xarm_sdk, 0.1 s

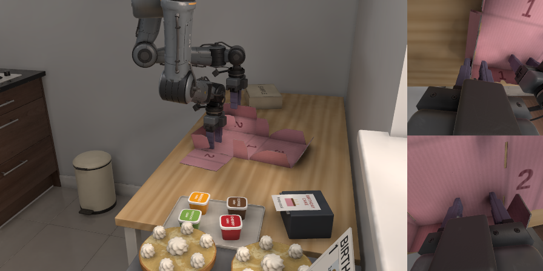R 186 94 14, 0 0 -100, -61 -79 0, 59. L 302 216 122, 0 0 -100, -62 -78 0, 22. Base. Camera -83 -1285 648, 15 91 -39, 99 -17 -2
right.set_servo_cartesian([186.3, 94.3, 13.8, 179.9, 0.1, -37.5])
right.set_gripper_position(533)
left.set_servo_cartesian([301.7, 216.4, 122.2, -180.0, 0.3, -38.3])
left.set_gripper_position(199)
base.move(0.0, 0.0, 0.0)

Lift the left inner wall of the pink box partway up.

right.set_servo_cartesian([186.7, 93.3, 6.8, 179.8, 0.0, -37.5])
right.set_gripper_position(539)
left.set_servo_cartesian([302.3, 217.7, 125.2, -180.0, 0.3, -38.3])
left.set_gripper_position(271)
base.move(-0.1, 0.0, 0.0)
